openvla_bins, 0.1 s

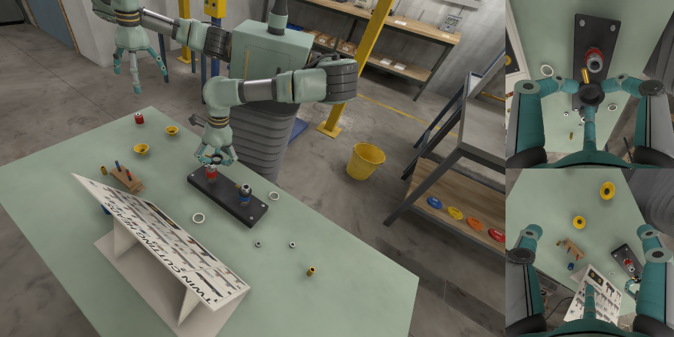R -358 -292 749, -14 69 71, 95 30 -11, 142, tips 0 -82 147, 71 41 147, -71 41 147. L -117 -25 761, -14 69 71, -1 -72 70, 36, tips 0 26 132, 22 -13 131, -22 -13 132. Base. Camera 685, 13 -69 -71

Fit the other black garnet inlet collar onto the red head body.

128 128 128 128 128 128 255 128 128 128 128 128 128 128 128 128 124 131 136 127 136 139 37 128 128 128 128 128 128 128 128 128 128 128 128
